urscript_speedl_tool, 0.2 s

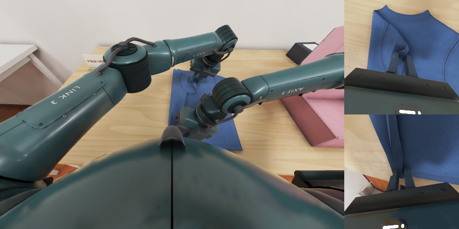R 20 359 153, -50 86 -11, 86 50 -5, 15. L 107 352 450, -25 93 28, 96 27 -4, 18. Base. Head 0 55. Camera 1161, 0 82 57, 100 0 0

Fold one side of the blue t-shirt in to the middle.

speedl(in_tool([0.002, 0.018, -0.007, 0.00, 0.00, 0.00]), a=5) # right
rq_move(203) # right
speedl(in_tool([0.002, 0.009, -0.005, -0.12, 0.02, -0.04]), a=5) # left
rq_move(201) # left
set_base([0.000, 0.000, 0.00])
set_head([0.00, 0.00])
